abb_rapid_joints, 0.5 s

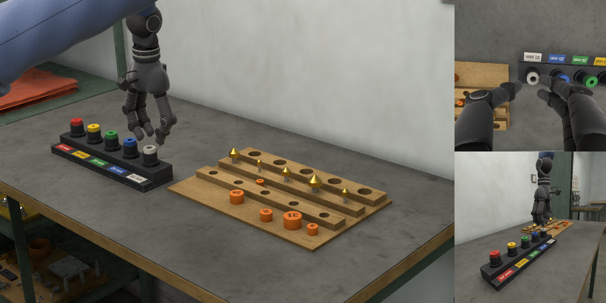R joints 120 30 -115 123 -65 15 84, 632 -77 119, 1 6 -100, -12 99 5, 29, tips 0 -26 176, 15 25 178, -15 25 177. Torso joints 623. Camera -223 -1445 751, 57 72 -39, 78 -63 -4
MoveAbsJ [119.8,30.3,-115.2,122.6,-65.3,15.5,83.7], vmax, fine, tool0;
g_MoveTo 28.8;
Set_thumb [0.0,-26.4,176.1];
Set_index [15.2,25.2,177.8];
Set_middle [-15.2,24.7,177.5];
Set_torso [623.1];

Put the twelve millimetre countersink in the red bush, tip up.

MoveAbsJ [120.4,35.0,-118.9,115.9,-65.4,17.6,72.7], vmax, fine, tool0;
g_MoveTo 29.9;
Set_thumb [0.0,-26.9,176.1];
Set_index [15.2,25.3,177.7];
Set_middle [-15.2,24.6,177.3];
